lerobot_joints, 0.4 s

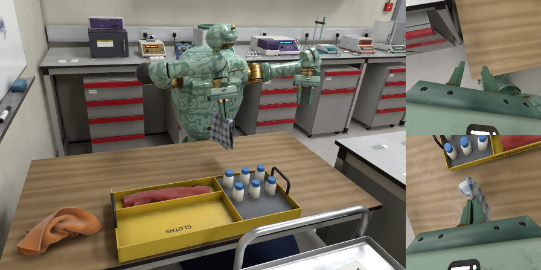R joints 127 34 -87 102 -125 109 35, 581 -126 1002, 36 5 -93, -1 -100 -6, 4. L joints 138 74 -94 119 -112 109 -12, 490 319 1001, 31 -15 -94, -41 -91 1, 39. Torso joints 166. Base. Camera 1574 -597 1462, -84 32 -44, 34 94 5
{"right_j1.pos": 127.4, "right_j2.pos": 34.2, "right_j3.pos": -87.4, "right_j4.pos": 102.4, "right_j5.pos": -124.5, "right_j6.pos": 108.6, "right_j7.pos": 34.8, "right_grip.pos": 4, "left_j1.pos": 137.7, "left_j2.pos": 74.2, "left_j3.pos": -93.5, "left_j4.pos": 119.4, "left_j5.pos": -111.8, "left_j6.pos": 108.7, "left_j7.pos": -12.2, "left_grip.pos": 36, "t1.pos": 166.2, "forward.pos": 0.0, "left.pos": 0.0, "turn_left.pos": 0.0}

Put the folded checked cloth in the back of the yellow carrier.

{"right_j1.pos": 127.4, "right_j2.pos": 34.2, "right_j3.pos": -87.3, "right_j4.pos": 102.4, "right_j5.pos": -124.5, "right_j6.pos": 108.6, "right_j7.pos": 34.9, "right_grip.pos": 4, "left_j1.pos": 137.7, "left_j2.pos": 74.2, "left_j3.pos": -93.5, "left_j4.pos": 119.4, "left_j5.pos": -111.8, "left_j6.pos": 108.7, "left_j7.pos": -12.2, "left_grip.pos": 36, "t1.pos": 166.2, "forward.pos": 33.8, "left.pos": -53.2, "turn_left.pos": 0.0}
